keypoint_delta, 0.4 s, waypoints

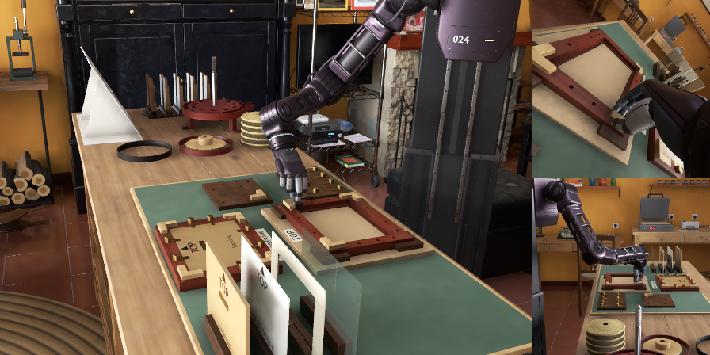R 78 507 1220, 1 100 -2, 35 -2 -94, 9, tips 12 27 104, 20 49 105, 6 50 105, -8 36 47, -18 35 43. Base. Camera 568, 1 35 94, 100 -2 0

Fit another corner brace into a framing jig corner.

R499504499504500492498501510t501514495i499493498m500494498r500500500l500500500 B500500500
